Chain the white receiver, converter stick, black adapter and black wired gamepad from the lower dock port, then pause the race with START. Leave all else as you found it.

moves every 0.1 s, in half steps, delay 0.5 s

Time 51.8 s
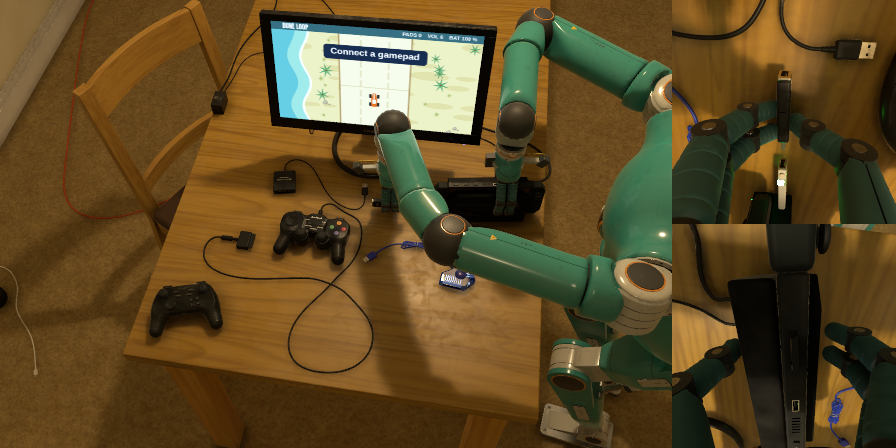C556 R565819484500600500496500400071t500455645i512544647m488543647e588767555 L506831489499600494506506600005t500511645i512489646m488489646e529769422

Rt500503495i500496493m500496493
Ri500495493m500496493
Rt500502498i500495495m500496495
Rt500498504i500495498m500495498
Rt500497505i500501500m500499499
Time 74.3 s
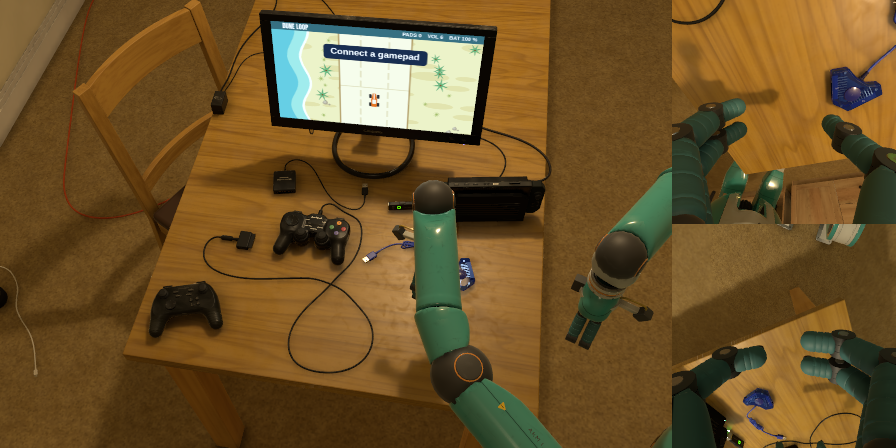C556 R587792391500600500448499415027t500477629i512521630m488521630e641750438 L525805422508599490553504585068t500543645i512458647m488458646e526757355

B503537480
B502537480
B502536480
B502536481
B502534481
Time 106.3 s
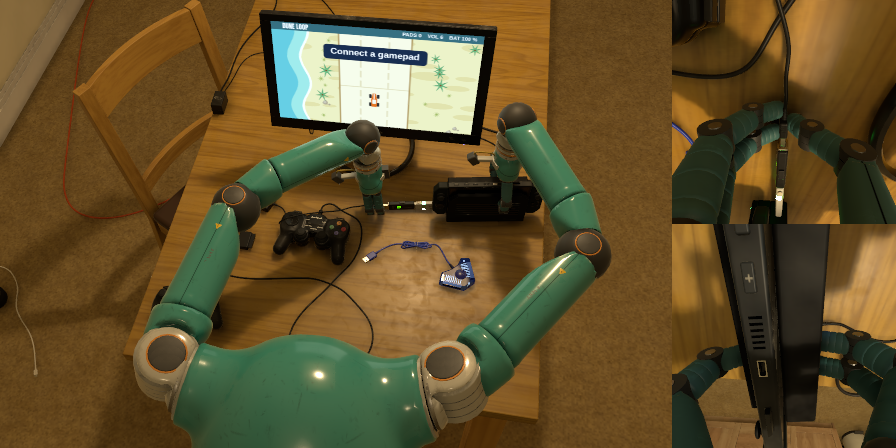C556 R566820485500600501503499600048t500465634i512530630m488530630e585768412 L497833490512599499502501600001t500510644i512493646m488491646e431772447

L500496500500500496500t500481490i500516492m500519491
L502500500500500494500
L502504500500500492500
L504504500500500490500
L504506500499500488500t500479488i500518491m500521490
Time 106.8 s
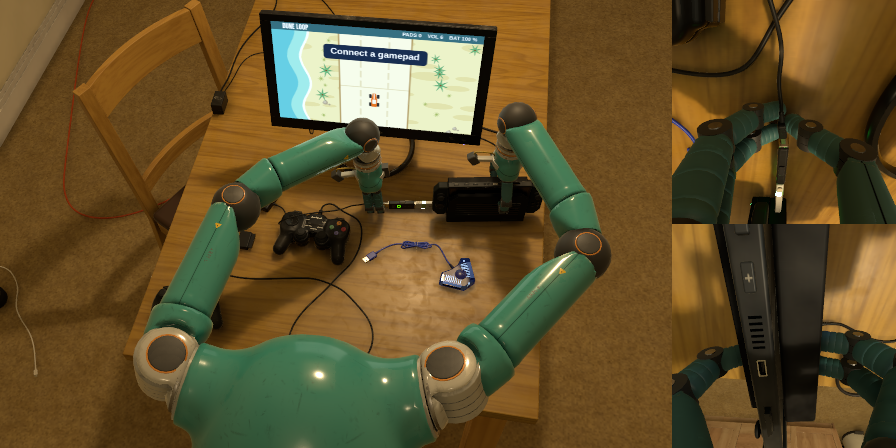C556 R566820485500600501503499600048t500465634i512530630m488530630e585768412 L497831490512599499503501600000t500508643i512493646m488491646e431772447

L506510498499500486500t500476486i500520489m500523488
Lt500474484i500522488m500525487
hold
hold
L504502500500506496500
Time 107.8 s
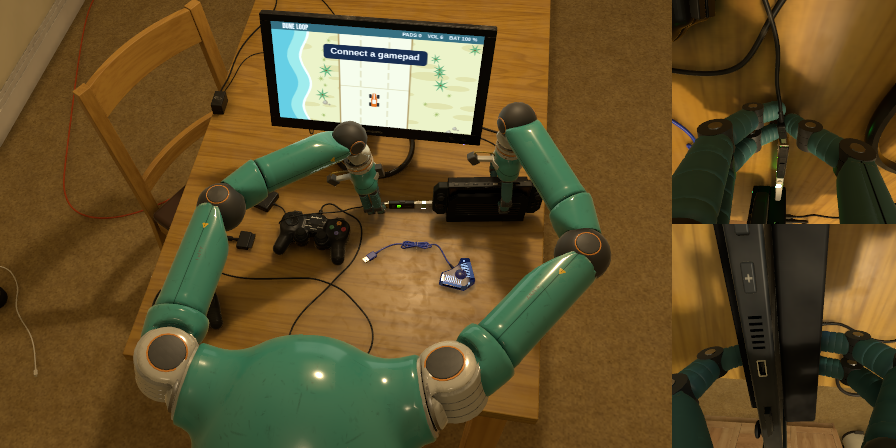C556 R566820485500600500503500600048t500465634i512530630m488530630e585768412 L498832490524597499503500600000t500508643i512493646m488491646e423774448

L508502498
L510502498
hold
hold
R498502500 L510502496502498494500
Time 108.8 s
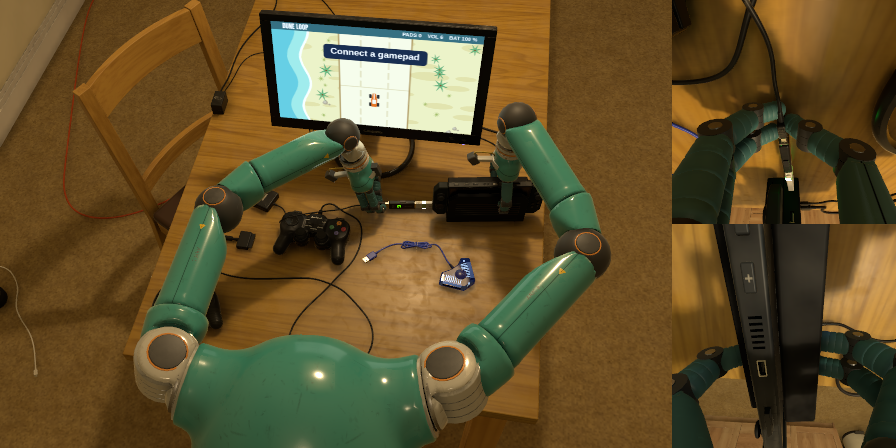C556 R566820485500600500503500600048t500465634i512530630m488530630e585768412 L498832491531595495517500599000t500507643i512493646m488490646e421776449

R488502501 L522502495
L520502495
R486500501 L522502493
L524502493
R484502503 L524502493
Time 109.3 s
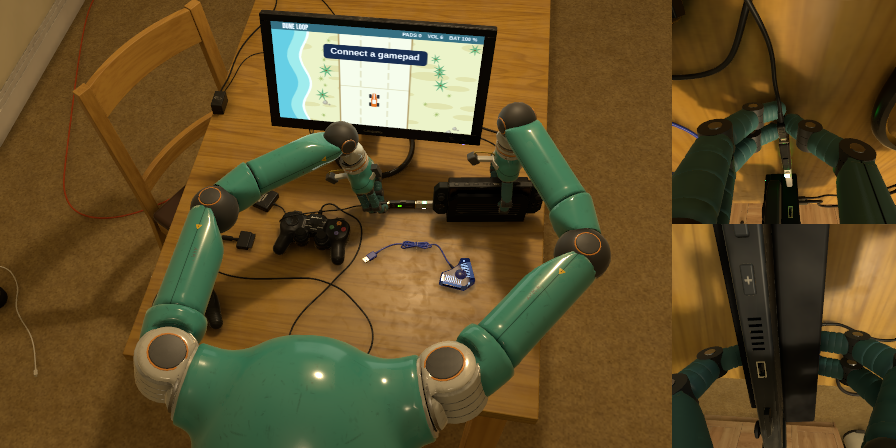C556 R566820485500600500504500600048t500464634i512530630m488530630e585768412 L500832491535594497515497599000t500507643i512493646m488490646e419777449

hold
hold
L526502493
R482500505i500489496m500490496
Rt500515494i500490497m500490497 L526502491
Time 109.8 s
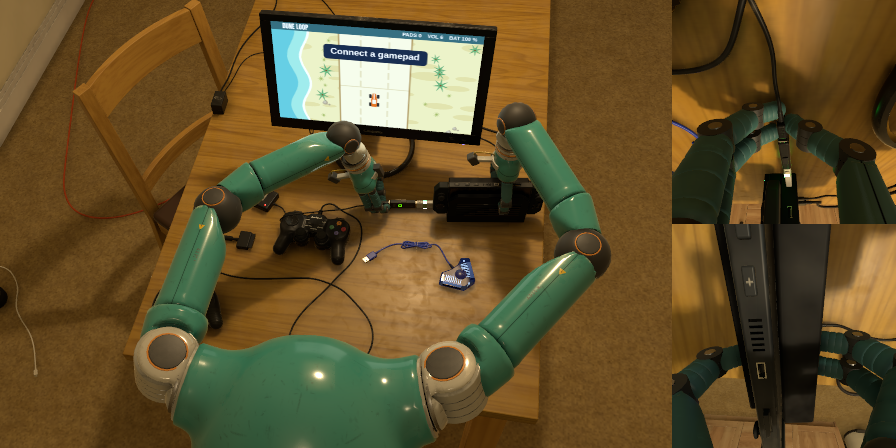C556 R566820484500600500504500600048t500464634i512530630m488529630e585768412 L500832491534594497515497599000t500507643i512493646m488490646e421777449

hold
R482502505
hold
hold
R486502505 L518502493
R492502504 L510502492
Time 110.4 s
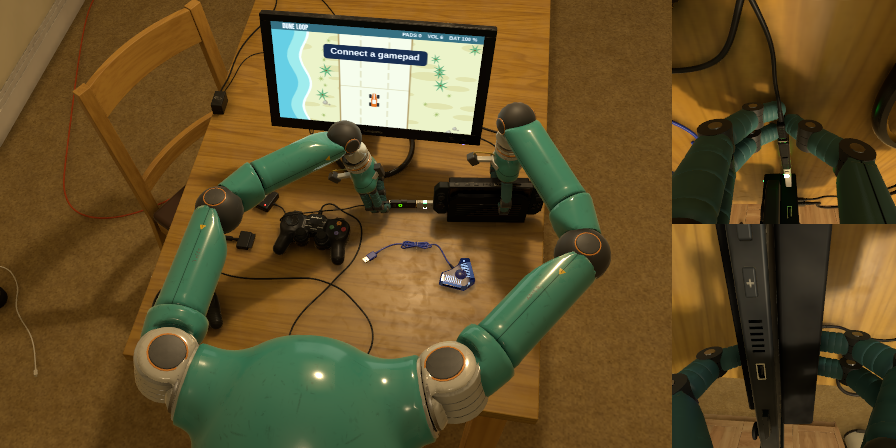C556 R566820484500600500504500600048t500464634i512530630m488529630e585768412 L501832491534594498515497599000t500507643i512493646m488490646e422777449

R496502504 L502502492
R498500504 L496502494
L492502498
L492502500
L496502502
L498502502
hold
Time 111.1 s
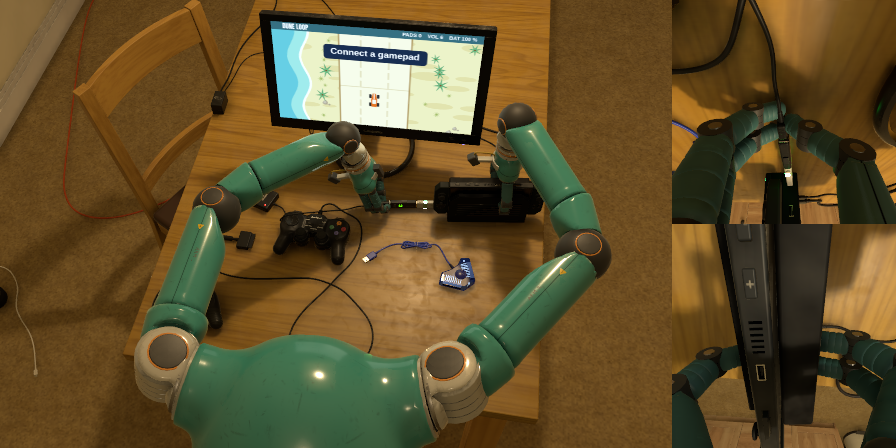C556 R566820484500600500504500600048t500464633i512530630m488529630e585768412 L501832491535594497515497599000t500507643i512493646m488490646e420777449

L498502502
hold
hold
Rt500508498i500495499m500495499 Lt500478487i500519490m500522489
Rt500501500i500499500m500499500 Lt500491495i500506496m500509495
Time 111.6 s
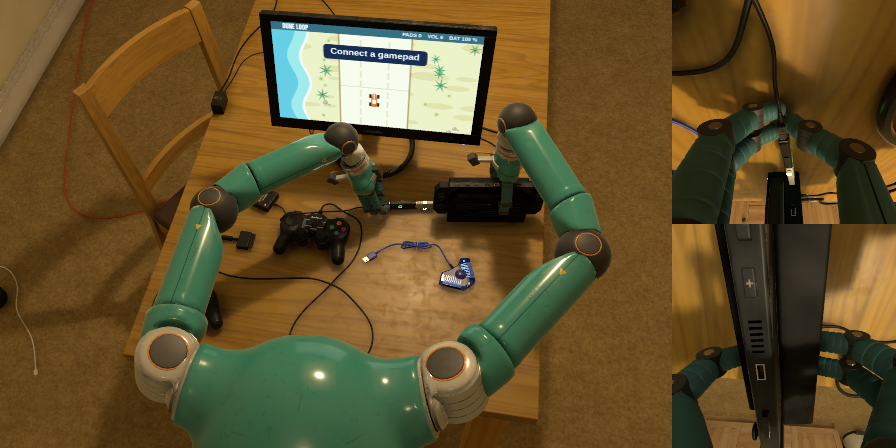C556 R566820485500600500503500600048t500464633i512530630m488529630e585768412 L500832490536593497516497599000t500507643i512493646m488490646e419777449

R498500502t500498502i500501500m500501500 Lt500508501i500491500m500494499
Rt500498503i500503502m500503501 Lt500514503i500486501m500489500
Rt500496505i500504504m500504503 Lt500516503i500485501m500488501
Rt500494508i500509512m500510512 Lt500510502i500486502m500492501
Rt500494509i500507512m500508513 Lt500503500i500489501m500497500
Rt500499505 Li500491501
Rt500501501i500503504m500503504 Lt500499500
Rt500501500 Li500495502
Rt500501498m500502501
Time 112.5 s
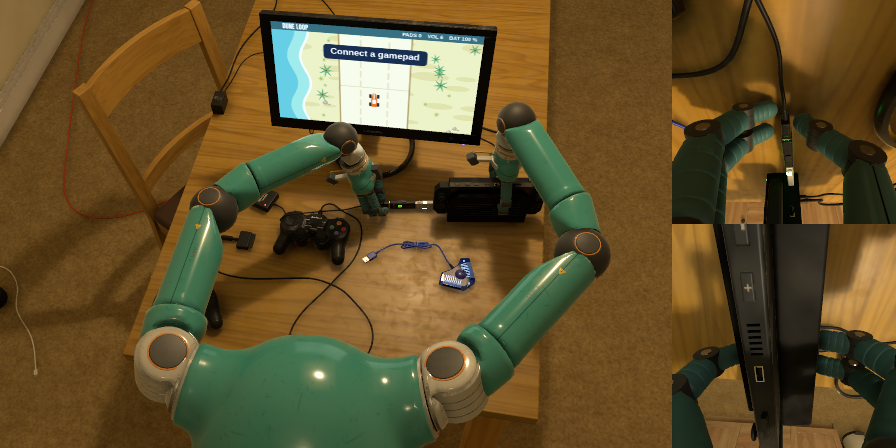C556 R566820485500600500503500600055t500460637i512533632m488532631e585768413 L500832490535593497516497599020t500520645i512484645m488481646e419777449

Rt500500499i500501501 Li500497502
hold
Li500498502
hold
Li500499501
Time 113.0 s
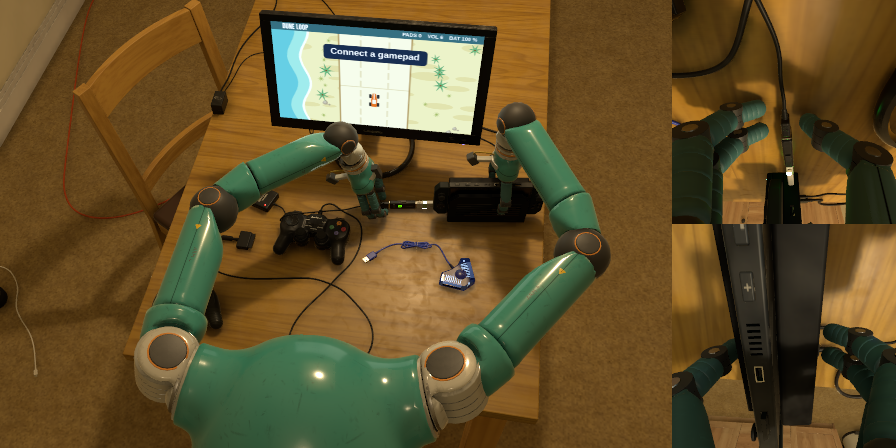C556 R566820485500600500503500600070t500455645i512542644m488542645e585768413 L500832490535594497516497599028t500522646i512476646m488479646e419777449

Li500499501
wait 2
Rt500499501i500501501m500501501 Li500500501
Rt500491503i500509502m500509503
Rt500482504i500519503m500520503
Rt500475501i500526501m500521502 Li500500501
Rt500479499i500517500m500520499 Li500501500
Rt500488498i500511498m500512498
Rt500495498
Li500501500
hold
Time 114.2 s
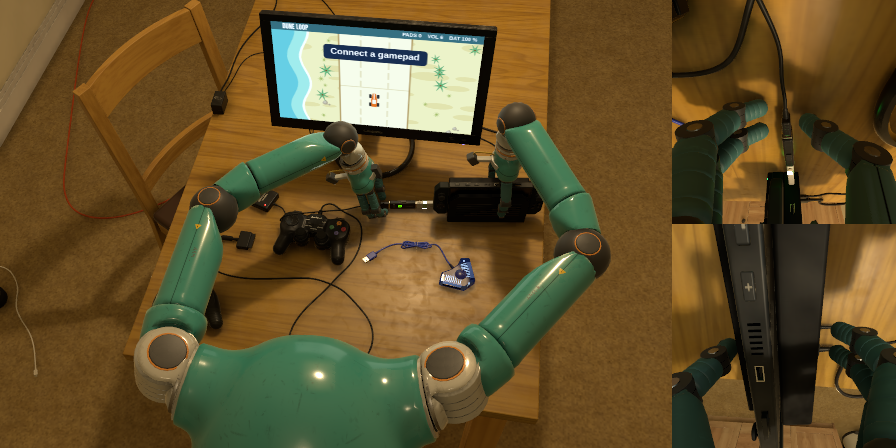C556 R566820485500600500503500600090t500446647i512553648m488553648e585768413 L500832490535594497516497599027t500522646i512478647m488479646e419777449

R500488500m500501500e500488498 L500498500i500501500
R500468500 L500486502
R498444502 L498470502i500501500
R494424502500496500500 L494458500
R474426503500482500500t500509500i500492500m500491500 L486454501500500502500t500508500i500492500m500492500
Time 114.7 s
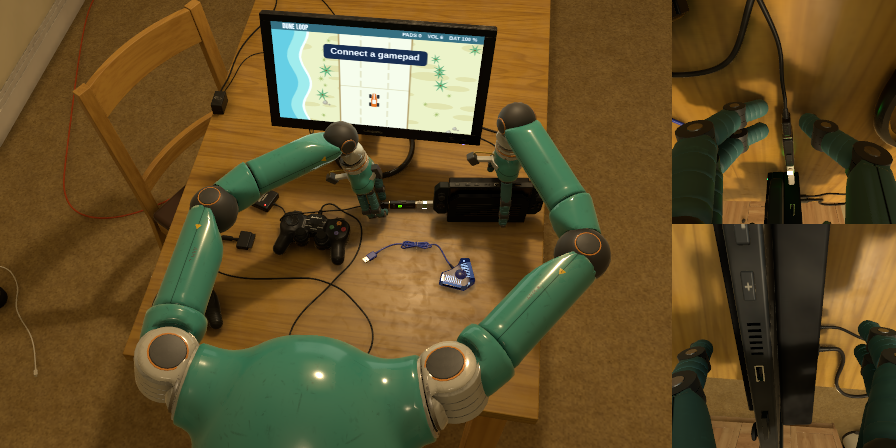C556 R566820485500600500503500600126t500425646i512573647m488573647e585768413 L500832490535594497516497599027t500522646i512478647m488479646e419777449

R440442505502462500500t500513500i500488500m500488500 L474450507t500516500i500484500m500484500
R416458508504448502500t500512500i500489500m500489500 L462452510500502504500m500486500
R407464510504442502500t500509500i500489500m500490500e467482527 L449456514502502506500
R407468512504442502500t500506500i500489500m500489500 L441462511502502508500
R405474510506440502500t500505500i500489500m500489500 L436466509500502508500e460474498
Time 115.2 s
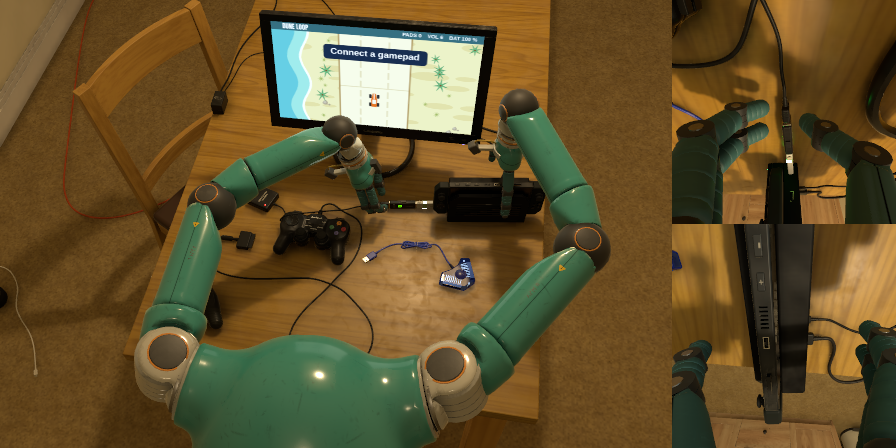C556 R566809485500600500502500600126t500425645i512573647m488574647e584763413 L499826490535594497516497599026t500522646i512479647m488479646e418774449

R403478510506440502500t500505500i500489500m500489500 L434470505500502508500e458474498
R403482510506440502500t500507500i500490500m500489500 L432476499500502508500e450480496
R403488512506438502500t500508500i500496500m500496500 L432482493502502508500e448484496
R401492512508438502500t500509500i500496500m500496500 L430486489502502508500
R401496512508438500500t500502500i500500499m500500499 L431492483502502508500
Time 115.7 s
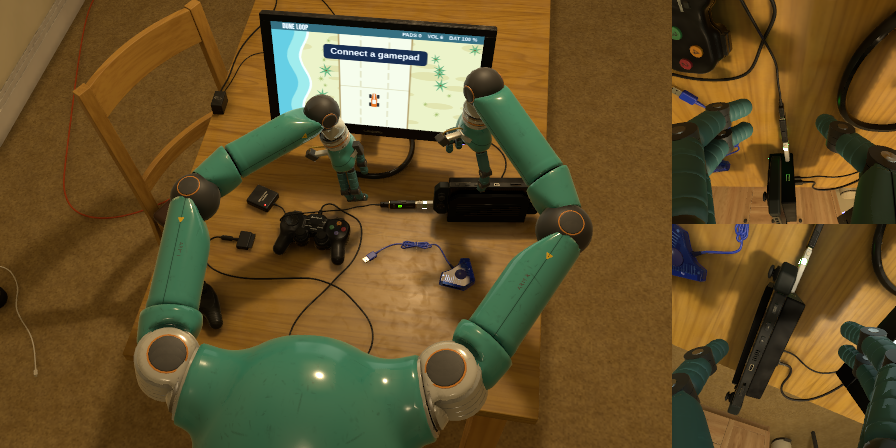C556 R547797487498600503462497592100t500441646i512557647m488558647e575759420 L489815492532595498517497599056t500538646i512464647m488464646e411767450

R403502512508438500500t500501500i500495499m500494499 L431500479500504508500
R403506512508438500500i500499500m500499500 L433502477500504508500
R403512510508440500500t500504499 L433506475500502508500
R403516510510440500500t500504500i500498500m500498500e439506521 L435510473500502510500
R403522512510440500500t500510499i500492499m500492499e437506519 L435514471500502510500
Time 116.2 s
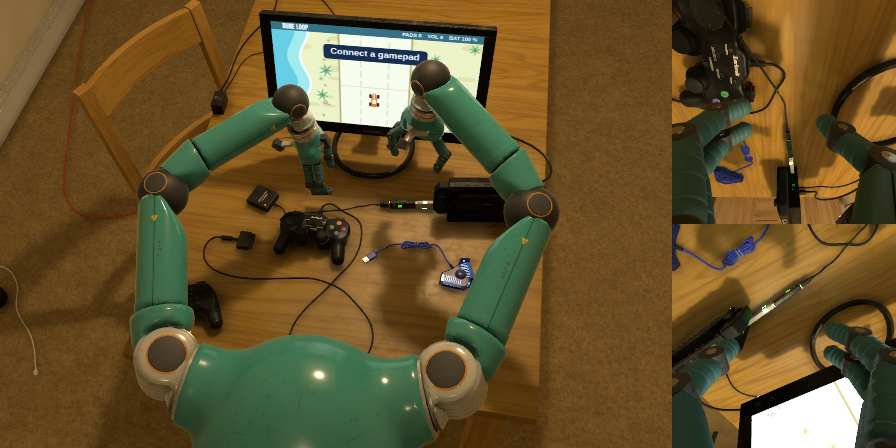C556 R520792490493600506417491555077t500450646i512544647m488544647e562757429 L470808492525597498519497598058t500538646i512463647m488463646e396761448

R405526512510440500500t500502500i500501500m500501500e435508515 L437518469502502508500
R405530510512440499500i500503500m500503500 L437522469502502508500
R407532510512442499500 L439522469500502508500
R409536510512444501500 L441526469500502510500
R411542512512444501500 L443530469500504510500
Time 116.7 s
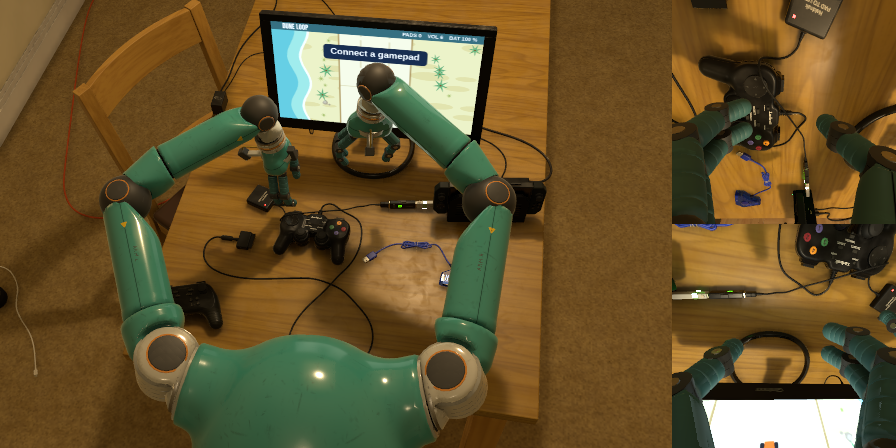C556 R490794493489599508401489493069t500455645i512542647m488542647e545759436 L450809485516599498522498598058t500538646i512463647m488463646e380760444

R411544510512446499500 L443532471502504510500
R424540509510452498500 L449530476502502510500
R442530507508462500500 L461522480500502508500
R464518504506478500500 L476514489
R484508501504492500500 L490506496500500502500
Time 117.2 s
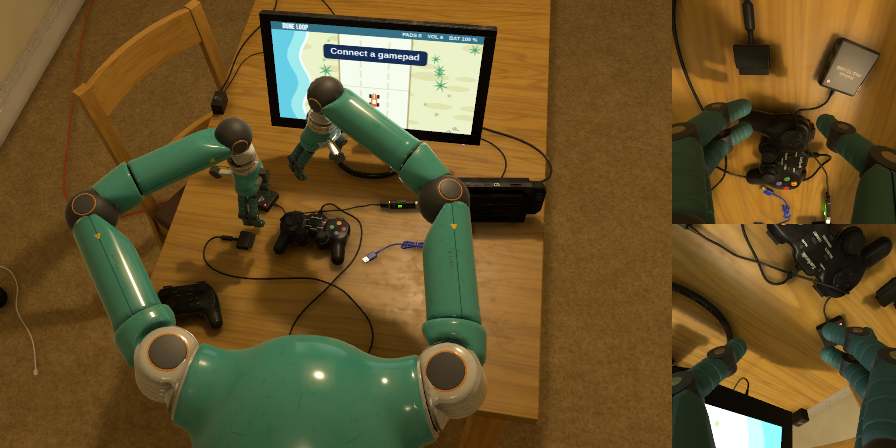C556 R466802496485598510417493445067t500457645i512541646m488541646e525762439 L434814477509600499523499597058t500538646i512463647m488463646e366761437

R498502502502498500500 Le500490498
L502500500
hold
hold
L502522500
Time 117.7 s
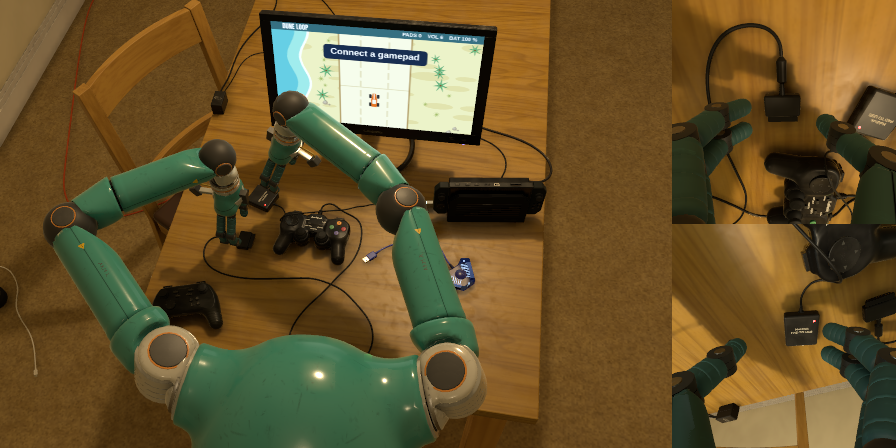C556 R446812498481598511449499414067t500457645i512542646m488542646e508767438 L420822470501600500526500597058t500538646i512463647m488463646e357762431

L504542498
L504544498
L502536500
L500530500
L500524500
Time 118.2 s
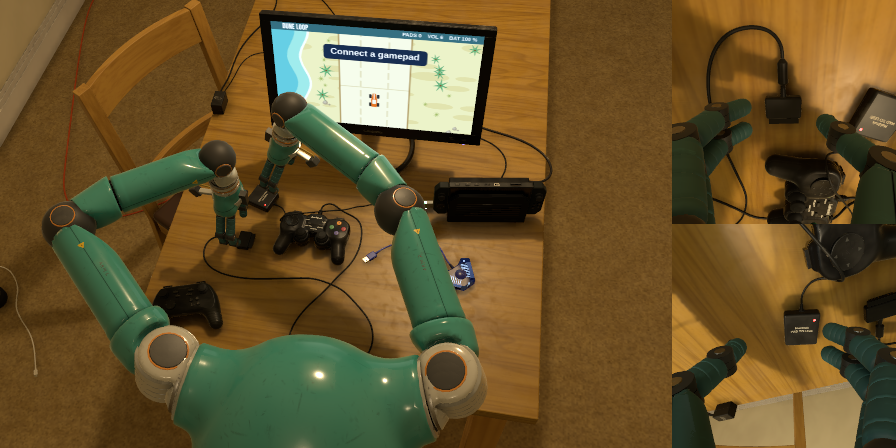C556 R445812498480597511450500413067t500457645i512542646m488542646e508767438 L420822470500600500526500597058t500538646i512463647m488463646e358761431

L500514500
hold
Lt500495500i500505500m500505500
hold
Lt500495500
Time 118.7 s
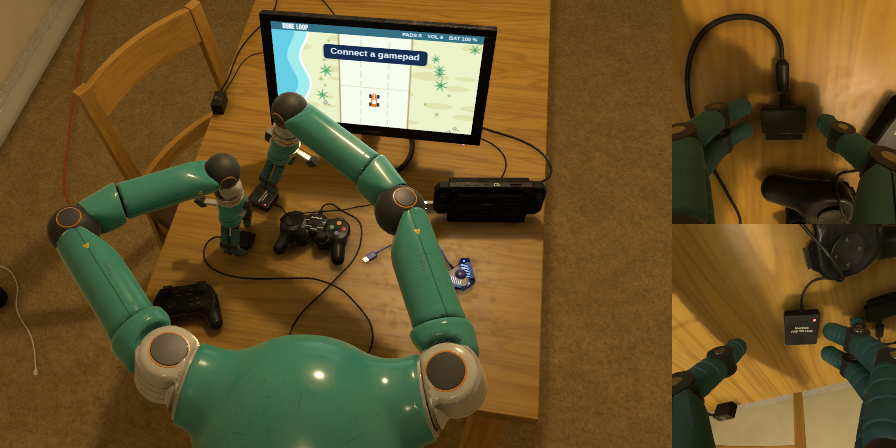C556 R445812498480597511450500413067t500457645i512542646m488542646e508767438 L421832469500600500526500597058t500538646i512463647m488463646e358765432

Lt500495500i500505500m500505500
Lt500494500i500505500m500505500
Lt500494500i500505500m500505500
Lt500494500i500505500m500505500
Lt500494500i500505500m500505500
Lt500499499i500505500m500499500
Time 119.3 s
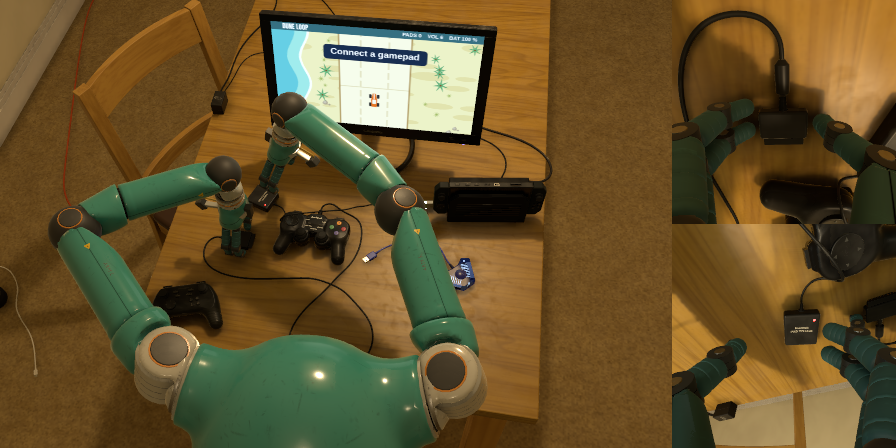C556 R445812498480597511450500413067t500457645i512542646m488542646e508767438 L421833469500600500526500597051t500535646i512466647m488467646e358766432

Lt500487496i500509498m500508498
Lt500474491i500518495m500518495
Lt500466485i500525491m500526491
L500496500i500525491
L500482500t500469486i500514496m500532489
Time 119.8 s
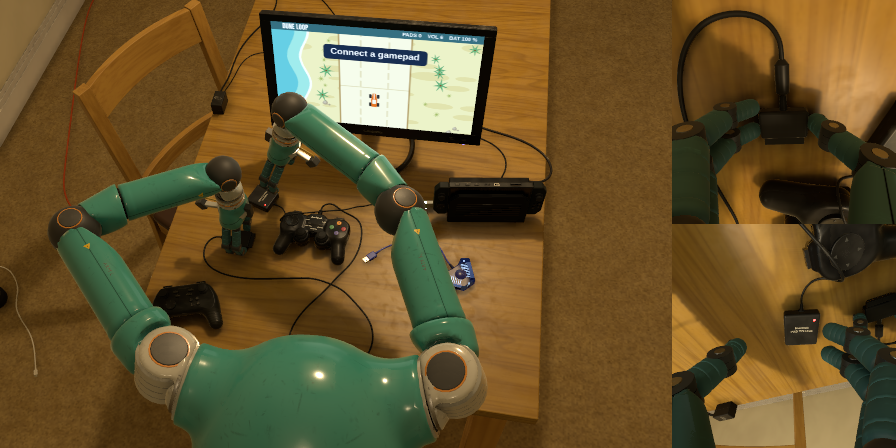C556 R445812498480597511450500413067t500457645i512542646m488542646e508767438 L421833470500600500526500597041t500530646i512471647m488472647e358766432

L500468500t500472488i500507499
L500464500t500479492i500503500m500528491
L500472500
Lt500480493
hold
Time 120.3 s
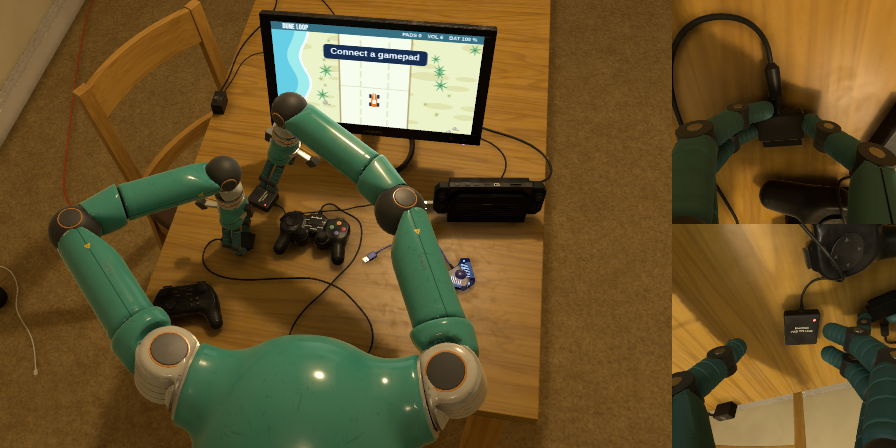C556 R445812498480597511450500413067t500457645i512542646m488542646e508767438 L421833469500600500526500597029t500523644i512484643m488470646e358766432

L498500500
hold
R496502498 L495498512500504500500
R490504498 L490494534500510502500
R486508499502502498500 L483492559498516504500
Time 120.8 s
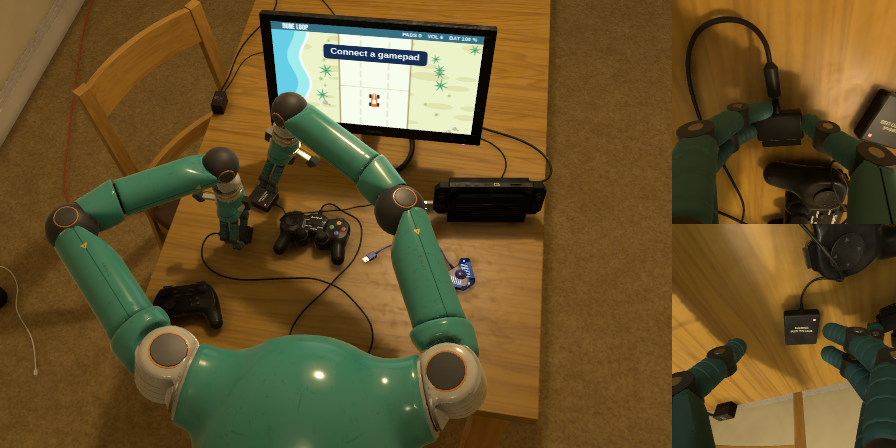C556 R445812498480597511450500413067t500457645i512542646m488542646e508767438 L421826469500600500526500597030t500523644i512482644m488469647e358763432

R482512499 L478488579498522506500
R480514497502502498500 L476488589500526506500
R480516497 L476490591500526506500t500478491m500530490
R482518497 L476496593498528508500t500475489i500507498m500532488
R484520497 L480500595500530508500t500472487i500509497m500535487
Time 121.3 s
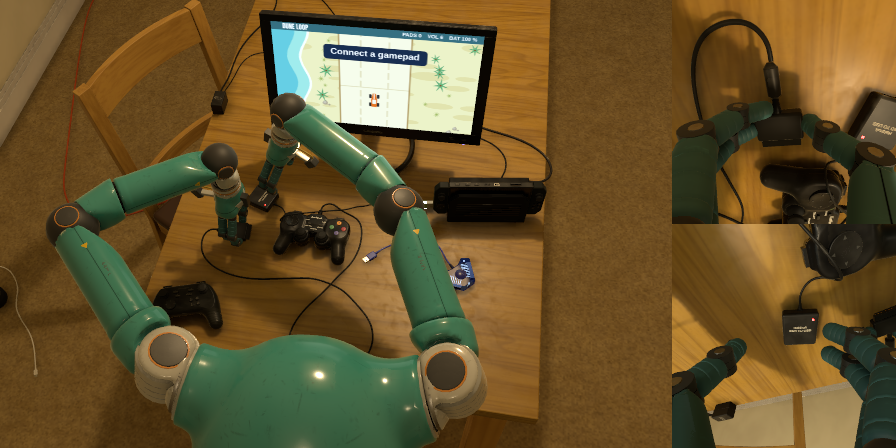C556 R444813498480597511450500413067t500457645i512542646m488542646e507767438 L420826473500600500529500596030t500523645i512482644m488470647e359764432

R486520499 L488512584500526506500t500471486i500510497m500536486
R486518497498498502500 L498528556500518506500
R486518497 L507534530502512504500
R490514498 L510530508
R494508498500500502500 L508520498t500474488i500507498m500534487
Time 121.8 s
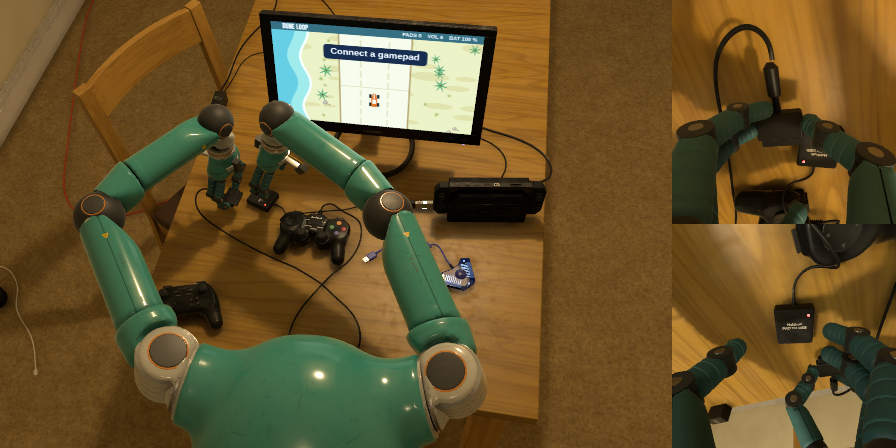C556 R439817497482598513449502414067t500457645i512542646m488542646e502769437 L413823497494600498551504586030t500523645i512483644m488470647e370765440

L504510496t500479492i500502500m500530490
Lt500480493m500529490
L500500500
hold
R500512500
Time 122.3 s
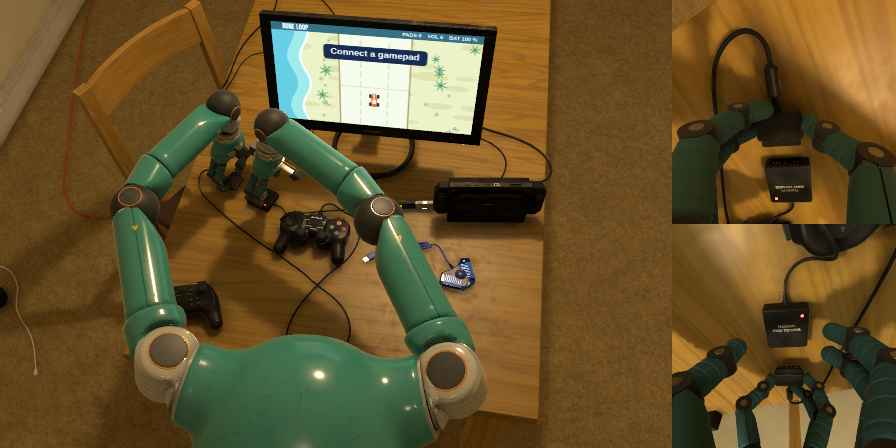C556 R436822497481598512450501414067t500457645i512542646m488542646e498771436 L412829510490600499563507577029t500523644i512483644m488469647e383770446

R500534500
R498544500
R498538500500498500500
R500532500e498508500
R500528500e500506500
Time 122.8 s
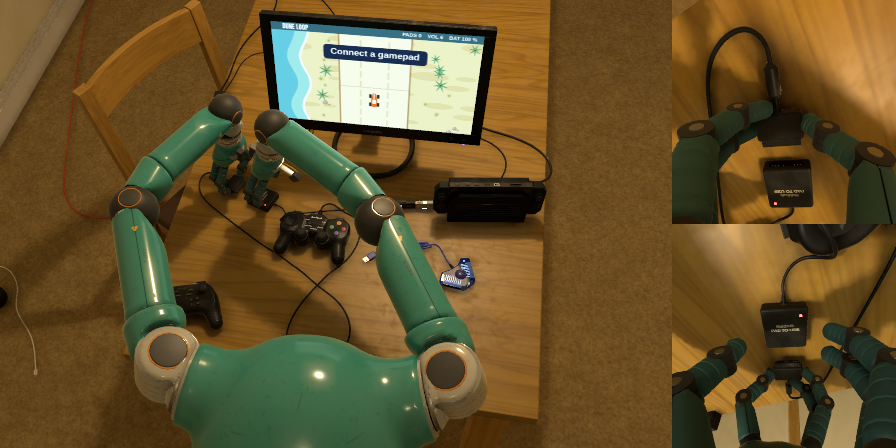C556 R435822496480597512449500414067t500457645i512542646m488542646e498771436 L413831510490600500563506577030t500523645i512482645m488470647e382770446

R500520502
hold
Rt500504500i500495500m500496500
R500502500t500505500m500495500
Rt500505500i500495501m500495500
